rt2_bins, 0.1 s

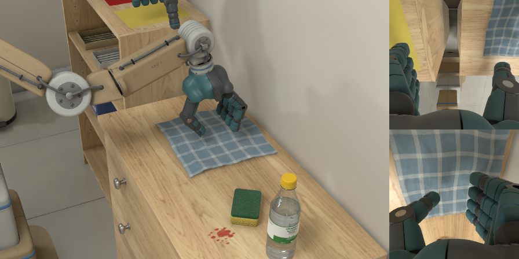R 676 -381 80, 21 2 -98, 98 -2 21, 56, tips 0 -42 180, 43 39 183, 14 39 183, -14 39 183, -43 39 183. L 658 -68 288, 0 0 -100, 0 -100 0, 156, tips 0 97 180, 43 -93 183, 14 -93 183, -14 -93 183, -43 -93 183. Camera 91 -1513 940, 35 74 -57, 91 -42 0

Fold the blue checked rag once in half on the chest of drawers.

0 125 133 123 128 139 128 165 128 128 128 128 128 128 128 128 128 128 128 128 128 128 128 128 128 128 128 128 128 0 128 128 128 128 128 128 128 128 128 128 128 128 128 128 128
